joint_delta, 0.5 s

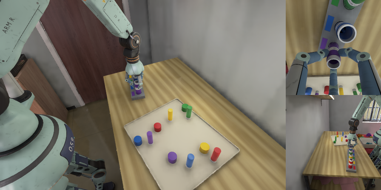R joints -27 41 102 -4 32 50, 440 233 77, 0 1 -100, 94 -35 -1, 24, tips 0 -20 145, 18 10 144, -17 10 145. Torso joints 310. Base. Camera 328 -394 551, 16 74 -66, 95 -30 -11

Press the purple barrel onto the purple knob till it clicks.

R499489502499511501486t500510497i488494496m512493495 B500500500
